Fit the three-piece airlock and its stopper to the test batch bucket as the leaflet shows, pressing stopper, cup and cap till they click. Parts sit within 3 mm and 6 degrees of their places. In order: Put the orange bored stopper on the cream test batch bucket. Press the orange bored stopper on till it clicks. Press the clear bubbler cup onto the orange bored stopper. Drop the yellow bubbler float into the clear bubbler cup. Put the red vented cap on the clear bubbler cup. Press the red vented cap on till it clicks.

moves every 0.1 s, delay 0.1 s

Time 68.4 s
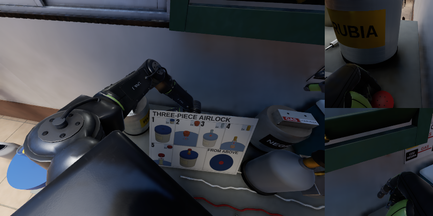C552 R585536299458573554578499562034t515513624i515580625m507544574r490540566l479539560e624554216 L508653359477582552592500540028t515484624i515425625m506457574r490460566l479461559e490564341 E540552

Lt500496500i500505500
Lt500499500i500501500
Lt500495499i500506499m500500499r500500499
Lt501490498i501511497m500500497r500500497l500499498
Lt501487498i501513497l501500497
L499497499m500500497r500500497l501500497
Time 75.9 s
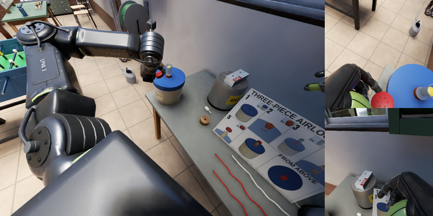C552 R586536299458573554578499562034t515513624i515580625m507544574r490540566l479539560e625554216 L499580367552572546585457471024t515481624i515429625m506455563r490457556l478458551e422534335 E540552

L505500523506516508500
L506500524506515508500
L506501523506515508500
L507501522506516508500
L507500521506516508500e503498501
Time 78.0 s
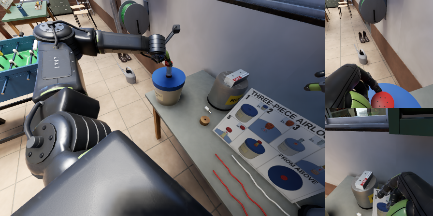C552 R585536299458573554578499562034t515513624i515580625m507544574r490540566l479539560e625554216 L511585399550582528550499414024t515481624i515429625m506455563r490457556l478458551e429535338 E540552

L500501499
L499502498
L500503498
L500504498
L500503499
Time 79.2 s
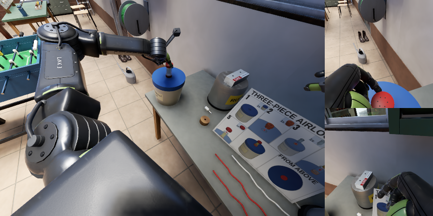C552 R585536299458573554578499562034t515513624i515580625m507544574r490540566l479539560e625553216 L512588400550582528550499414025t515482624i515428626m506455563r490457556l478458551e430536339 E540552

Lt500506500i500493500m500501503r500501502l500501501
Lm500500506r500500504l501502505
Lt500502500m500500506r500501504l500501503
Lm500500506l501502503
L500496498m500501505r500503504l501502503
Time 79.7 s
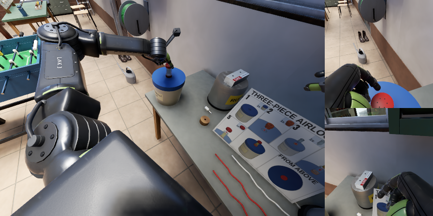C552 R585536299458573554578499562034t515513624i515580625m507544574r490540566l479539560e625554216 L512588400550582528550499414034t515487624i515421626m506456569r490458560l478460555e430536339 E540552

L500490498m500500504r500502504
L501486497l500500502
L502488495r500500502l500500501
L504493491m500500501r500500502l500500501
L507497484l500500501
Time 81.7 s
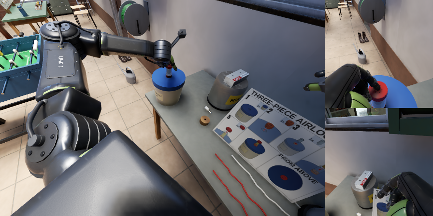C552 R586536299458573554578499562034t515513624i515580625m507544574r490540566l479539560e625554216 L516586392550582529550500414033t515486624i514421625m506456574r490460566l478461560e431535340 E540552

Li501500500
hold
hold
hold
L498493497t500505500i500494500
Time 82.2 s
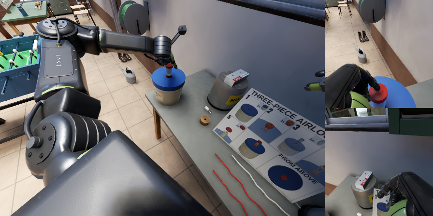C552 R585536299458573554578499562034t515513624i515580625m507544574r490540566l479539560e625553216 L516583392550582528551499414033t515486624i515421625m506456574r490460566l478461559e431533340 E540552

L495486495
L491478490
L488474484
L488475474
L490479467
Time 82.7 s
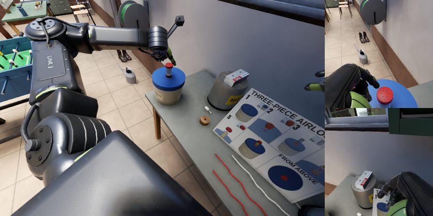C552 R585536299458573554578499562034t515513624i515580625m507544574r490540566l479539560e625553216 L512574387550582529551499414040t515491624i515415625m506456574r490460566l478461560e426533337 E540552

L491482467
L492484471
L494488478
L496492485
L498496491
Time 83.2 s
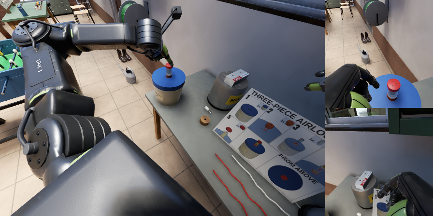C552 R586536299458573554578499562034t515513624i515580625m507544574r490540566l479539560e625553216 L507566373550582529551499414041t515491624i515415625m506456574r490460566l478461560e421533334 E540552

hold
hold
hold
hold
hold
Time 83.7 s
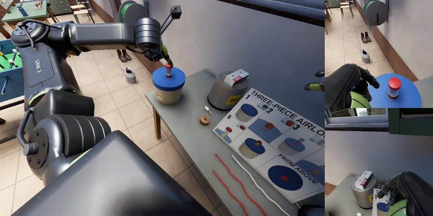C552 R585536299458573554578499562034t515513624i515580625m507544574r490540566l479539560e625553216 L507566372550582528550499414041t515491624i515415625m506456574r490460566l478461560e420533333 E540552

hold
hold
hold
hold
hold
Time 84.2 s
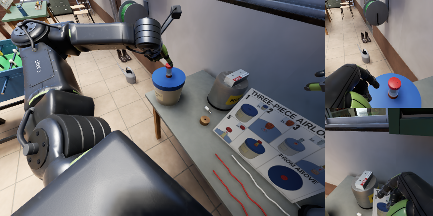C552 R585536299458573554578499562034t515513624i515580625m507544574r490540566l479539560e625553216 L507566372550582528550499414041t515491624i515415625m506456574r490460566l478461560e420533333 E540552

done
